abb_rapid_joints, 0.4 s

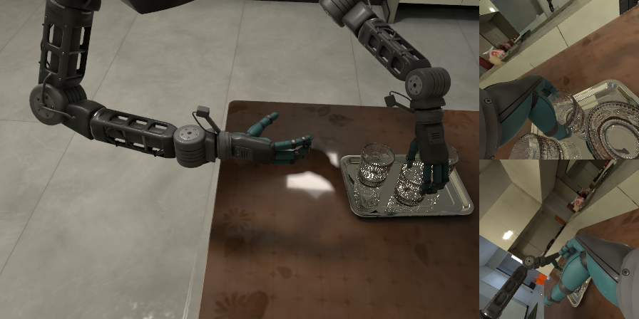R joints -4 29 -23 108 110 -23 4, 476 -50 971, 4 100 0, 100 -4 1, 91, tips 15 -6 124, 21 100 125, 4 100 125, -12 100 122. L joints 46 21 -42 58 50 -52 -14, 698 176 835, 0 0 -100, -85 52 0, 72, tips 14 -6 124, 21 -94 126, 4 -92 125, -13 -89 121. Torso joints 388. Base. Camera 950 -602 1623, -53 45 -72, 65 76 0
T_ROB_R: MoveAbsJ [-4.1,28.9,-22.6,108.4,110.4,-22.6,4.3], vmax, fine, tool0;
T_ROB_R: g_MoveTo 91.2;
T_ROB_R: Set_thumb [14.7,-6.0,124.4];
T_ROB_R: Set_index [20.8,100.2,124.9];
T_ROB_R: Set_middle [4.2,100.2,125.2];
T_ROB_R: Set_ring [-12.4,100.5,121.5];
T_ROB_L: MoveAbsJ [46.3,20.6,-41.9,57.6,50.3,-52.3,-14.5], vmax, fine, tool0;
T_ROB_L: g_MoveTo 71.5;
T_ROB_L: Set_thumb [14.2,-6.5,124.5];
T_ROB_L: Set_index [21.4,-93.8,125.6];
T_ROB_L: Set_middle [4.2,-92.2,125.5];
T_ROB_L: Set_ring [-12.8,-89.1,121.3];
Set_torso [388.5];
Set_base [0.0,0.0,0.0];

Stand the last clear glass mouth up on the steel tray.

T_ROB_R: MoveAbsJ [-4.2,28.9,-22.5,108.4,110.5,-22.7,4.3], vmax, fine, tool0;
T_ROB_R: Set_thumb [14.6,-6.0,124.3];
T_ROB_R: Set_index [20.7,100.2,125.6];
T_ROB_R: Set_middle [4.2,100.0,125.2];
T_ROB_R: Set_ring [-12.3,100.1,122.0];
T_ROB_L: MoveAbsJ [46.1,20.1,-41.9,56.5,50.4,-51.4,-15.2], vmax, fine, tool0;
T_ROB_L: g_MoveTo 56.9;
T_ROB_L: Set_thumb [16.5,-35.6,120.5];
T_ROB_L: Set_index [19.9,-78.8,126.7];
T_ROB_L: Set_middle [4.0,-82.7,125.1];
T_ROB_L: Set_ring [-12.8,-89.3,121.3];
Set_base [-0.2,-0.1,0.0];
